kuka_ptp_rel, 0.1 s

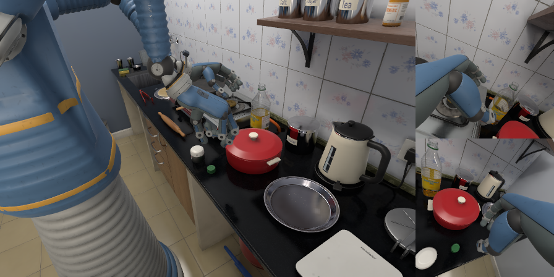R joints 131 -24 17 130 62 37 6, 505 -174 199, 0 -1 -100, 79 -62 1, 48, tips 27 38 198, 41 112 199, 11 112 199, -18 65 105. L joints 98 32 40 108 -11 50 10, 766 97 241, 40 -69 -61, -89 -45 -8, 104, tips 27 -10 198, 37 -139 200, 7 -140 200, -22 -141 194. Torso joints 477. Camera 163 -796 672, 38 74 -55, 87 -49 -7

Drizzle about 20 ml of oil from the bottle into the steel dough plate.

R: PTP_REL {A1 -3.88, A2 1.79, A3 1.86, A4 -2.96, A5 2.81, A6 4.14, A7 -1.93}
R: GRIP(52.3)
R: SET_thumb({thumb_x -0.8, thumb_y -1.4, thumb_z -0.3})
R: SET_index({index_x -0.2, index_y 2.3, index_z -0.2})
R: SET_middle({middle_x -0.1, middle_y 1.5, middle_z 0.6})
L: PTP_REL {A1 -3.46, A2 -0.86, A3 1.86, A4 -2.36, A5 -2.86, A6 2.03, A7 3.29}
